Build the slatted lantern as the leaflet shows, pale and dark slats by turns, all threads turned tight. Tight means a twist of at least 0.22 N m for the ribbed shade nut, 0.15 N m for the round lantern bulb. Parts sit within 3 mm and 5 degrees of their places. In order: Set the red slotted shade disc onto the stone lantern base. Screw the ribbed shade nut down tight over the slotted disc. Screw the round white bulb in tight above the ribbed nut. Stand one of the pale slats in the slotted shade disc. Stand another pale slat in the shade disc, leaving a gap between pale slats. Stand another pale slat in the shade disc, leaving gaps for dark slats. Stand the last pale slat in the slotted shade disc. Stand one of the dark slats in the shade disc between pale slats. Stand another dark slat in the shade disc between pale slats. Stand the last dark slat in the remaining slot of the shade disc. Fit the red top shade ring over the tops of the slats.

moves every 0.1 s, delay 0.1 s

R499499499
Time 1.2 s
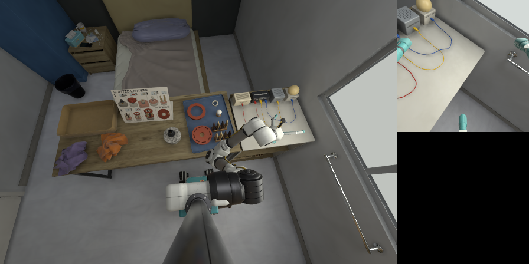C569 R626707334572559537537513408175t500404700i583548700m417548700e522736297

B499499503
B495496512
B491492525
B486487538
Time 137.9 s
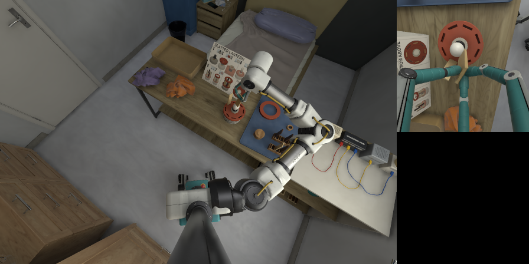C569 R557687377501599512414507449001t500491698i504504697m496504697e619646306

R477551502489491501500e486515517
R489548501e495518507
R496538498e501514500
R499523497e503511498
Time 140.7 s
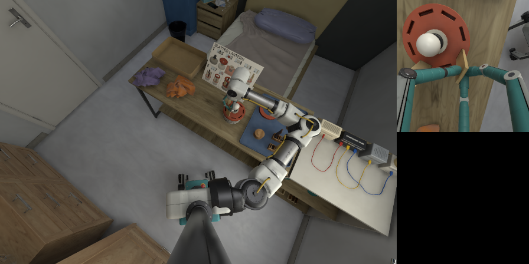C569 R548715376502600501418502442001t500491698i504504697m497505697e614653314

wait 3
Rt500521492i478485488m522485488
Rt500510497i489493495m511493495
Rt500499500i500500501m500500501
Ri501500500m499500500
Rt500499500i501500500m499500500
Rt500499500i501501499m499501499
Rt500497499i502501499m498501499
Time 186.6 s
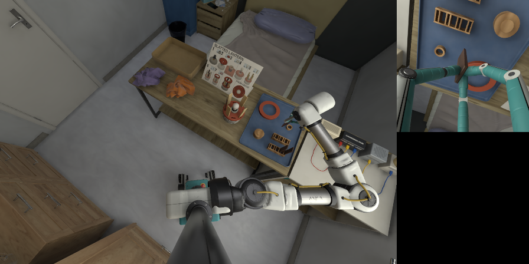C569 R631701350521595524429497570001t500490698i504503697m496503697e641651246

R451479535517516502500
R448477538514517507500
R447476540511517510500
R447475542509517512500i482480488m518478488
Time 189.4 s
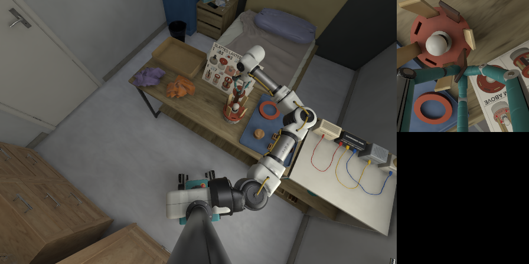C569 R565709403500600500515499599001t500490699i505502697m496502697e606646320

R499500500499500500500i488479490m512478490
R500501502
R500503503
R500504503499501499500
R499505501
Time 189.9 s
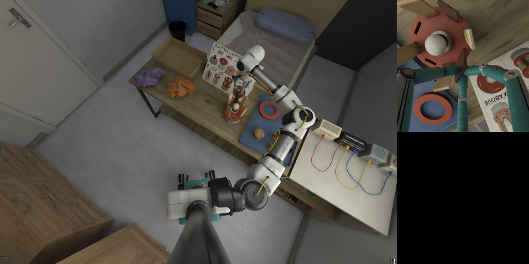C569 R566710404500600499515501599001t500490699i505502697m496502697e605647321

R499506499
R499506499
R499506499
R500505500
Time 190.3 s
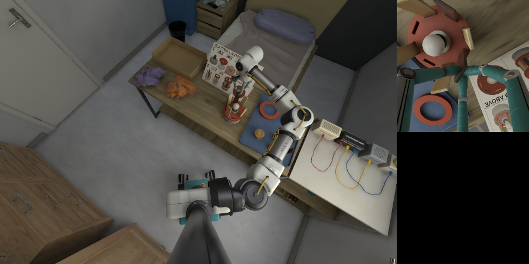C569 R566712404501600499515501599001t500490699i505502697m496502697e604647322

R499505501
R500505502
R499505502
R499505501
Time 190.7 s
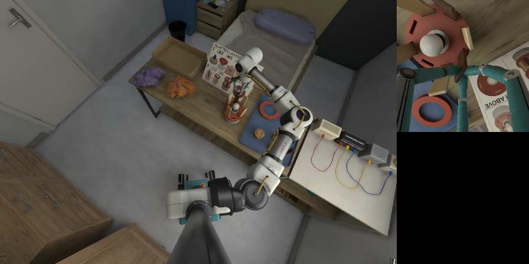C569 R566714405501600499515501599001t500490699i505502697m496502697e604649322

R499505500
hold
hold
R499498499t500530486i487478490
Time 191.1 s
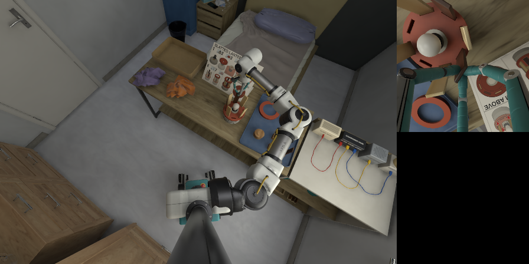C569 R566716406501600499515501599001t500490698i505502697m496502697e603649323

hold
hold
hold
hold
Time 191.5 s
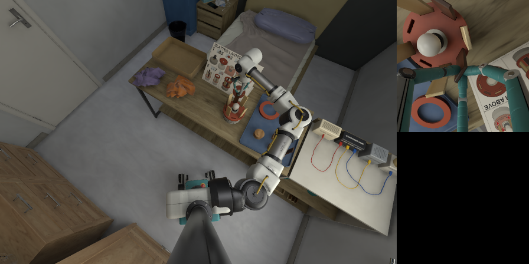C569 R566715406501600499515501599001t500490698i505502697m496502697e603649322

hold
Rt500516494i493490496m507490496
Rt500499500i500500501m500500501
R499499499i501500500m499500500
Rt500499500i501500500m499500500
Rt500499499i502500499m498500499
Rt500498500i502501500m498501500
Rt500497500i503501500m497501500
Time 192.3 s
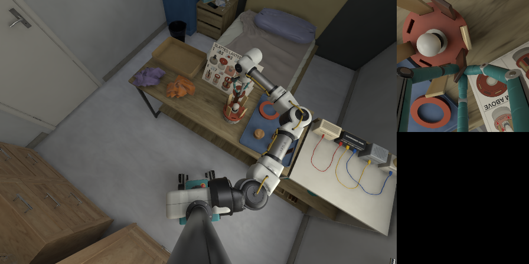C569 R566716406501600499515501599008t500486698i507504697m493504697e603649322

Rt500498500i502501500
Ri504502501m495503501
Rt500500501i505503501m495503501
Ri504503501m495503501
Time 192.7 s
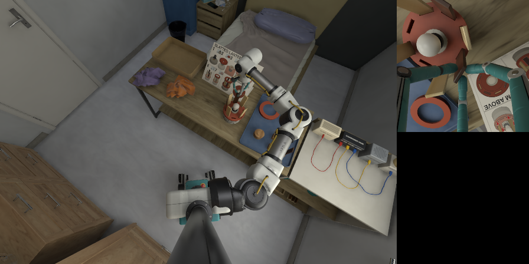C569 R566716406501600499515501599016t500483699i512506698m488507698e603649322

Rt500499501i503502501m497502501
hold
Ri501501501
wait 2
R499492499
R499483498t500499500i501501500m499501500
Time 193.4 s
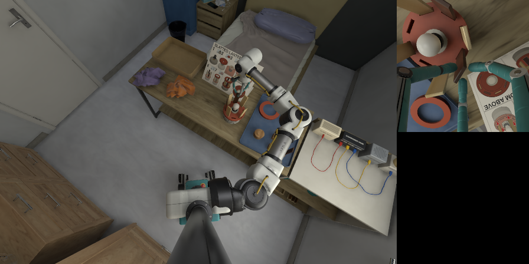C569 R566716406501600499515501599022t500483700i515509700m485508699e603649322

R499466498501499500500
R503454495502498500500
R515457486507494499500
R528470475512490497500
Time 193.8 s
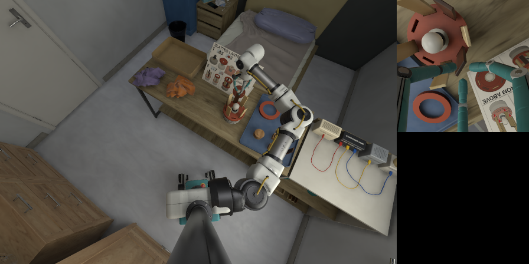C569 R566705405501600500514500599024t500482700i516509700m485509699e605645321

R537488467516487495500
R538498465517485494500
R536505466517484492500e548510441
R535507466516484490500
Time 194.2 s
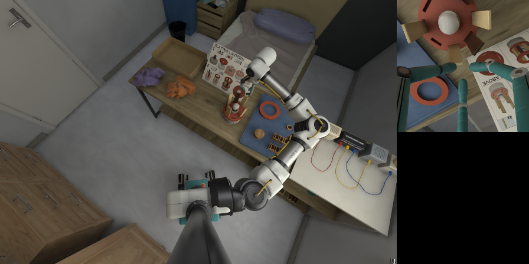C569 R578701397505598518499482598024t500482700i516510700m485509699e622647303

R536508463515484488500
R538509460512483487500
R542510456507482486500
R545510453501482486500
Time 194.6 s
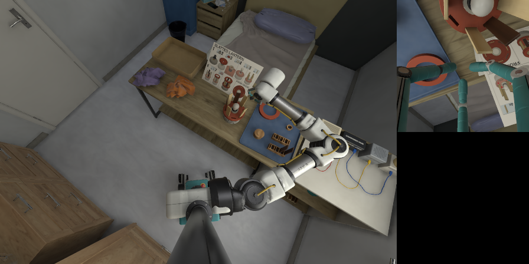C569 R590703388512593535480468593024t500482700i516510700m485509699e632650288

R547510450497482486500
R547510448494482487500
R546510446493482487500
R545509445492482488500
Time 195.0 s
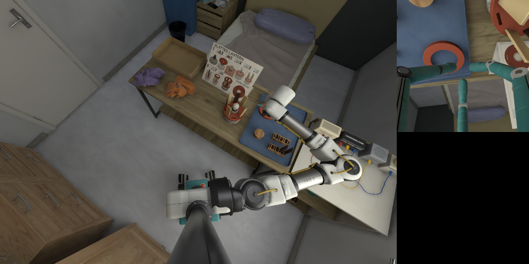C569 R608707371519591538454474585024t500482700i516510700m485509699e640653262

R543509444490482489500
R540508444488483492500e503506444
R537507445485484496500
R533506448482484500500
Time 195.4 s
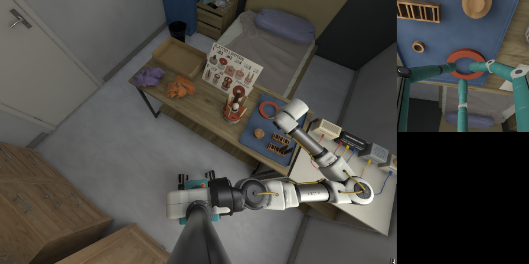C569 R623711353523592532435490575024t500482700i516510700m485509699e641655243

R531506450481484504500
R528506450481484507500
R527508448482484509500
R525510448484485510500e496504472
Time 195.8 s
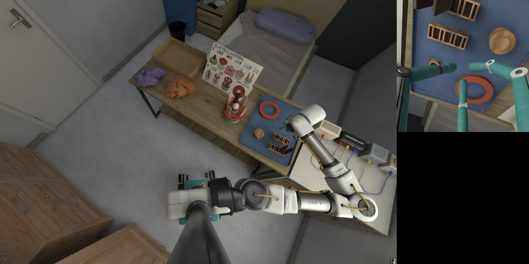C569 R633714335514598515422501563024t500482700i516510700m485509699e640655233

R521517450487486510500
R516524455490489509500
R510526467493493506500
R505522481
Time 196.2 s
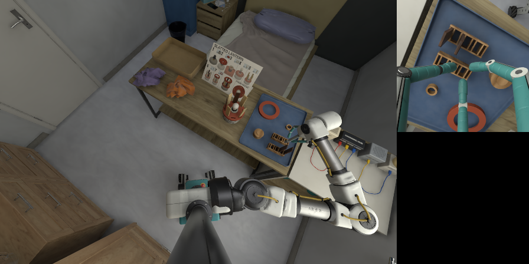C569 R638720321503600503414500551024t500482700i516510700m485509699e639657226

R501513493
hold
R499501499
hold
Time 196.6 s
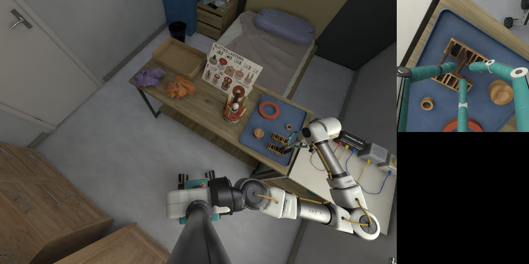C569 R640726316500600500413500549024t500482700i516510700m485509699e638657223

hold
hold
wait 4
R498503500t500501500i500499500e500507502
R498508500t500502500i498499500m501499500
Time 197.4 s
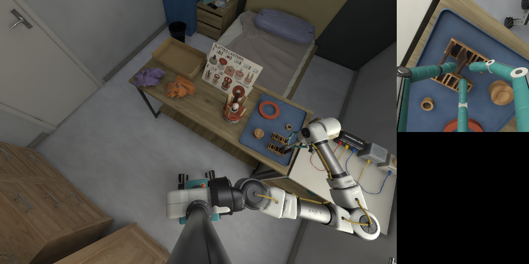C569 R640726316500600500413500549024t500482700i516510700m485509699e638657223

R498514500t500505498i494496498m505497498
R499517500t500501500i498499500m501499500
R499517499m500500501
R499514499i502501501
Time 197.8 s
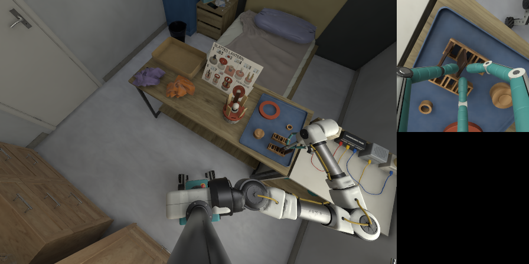C569 R640730315500600500413500549017t500485699i512507699m487508699e638657223

R498508500
hold
hold
R499499499t500503500i498499500m503498500
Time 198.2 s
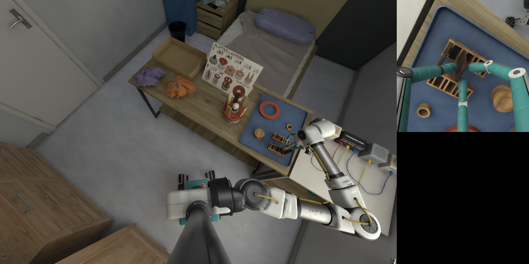C569 R639733315500600500413500549019t500484700i513508699m486508700e638656223

Rt500505500i496498500m505497500
Rt500505500i496497500m505497500
Rt500501500i499499500m502499500
Rt500509497i489494496m511494496
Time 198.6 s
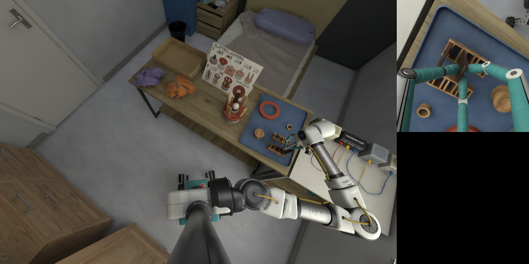C569 R640733315500600500413500549010t500488700i510506700m491506700e638656223

Rt500518492i478487489m522487489
Rt500524490i473484486m527483485
Rt500521491i480486489m520485488
Rt500519492i479486489m521485488
hold
